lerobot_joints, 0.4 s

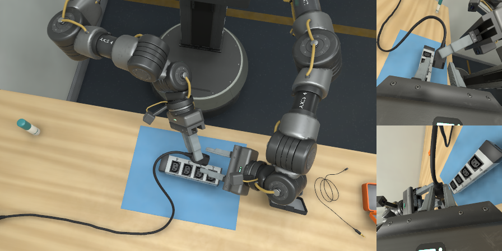R joints 92 5 -75 86 -63 -40 19, 673 91 150, 72 41 -56, -32 -51 -80, 21. L joints 103 15 -119 36 -43 84 -120, 684 128 147, -20 -82 -53, -97 10 21, 44. Torso joints 556. Camera 850 109 955, -30 -6 -95, -18 98 0
{"right_j1.pos": 92.0, "right_j2.pos": 4.8, "right_j3.pos": -74.7, "right_j4.pos": 85.7, "right_j5.pos": -63.0, "right_j6.pos": -39.9, "right_j7.pos": 19.0, "right_grip.pos": 19, "left_j1.pos": 103.1, "left_j2.pos": 15.0, "left_j3.pos": -118.7, "left_j4.pos": 35.8, "left_j5.pos": -42.5, "left_j6.pos": 83.9, "left_j7.pos": -120.1, "left_grip.pos": 40, "t1.pos": 555.8}

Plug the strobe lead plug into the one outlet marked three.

{"right_j1.pos": 94.0, "right_j2.pos": 3.5, "right_j3.pos": -75.8, "right_j4.pos": 84.3, "right_j5.pos": -65.6, "right_j6.pos": -39.6, "right_j7.pos": 17.6, "right_grip.pos": 0, "left_j1.pos": 104.4, "left_j2.pos": 15.1, "left_j3.pos": -125.0, "left_j4.pos": 30.4, "left_j5.pos": -36.5, "left_j6.pos": 91.9, "left_j7.pos": -116.6, "left_grip.pos": 48, "t1.pos": 555.9}
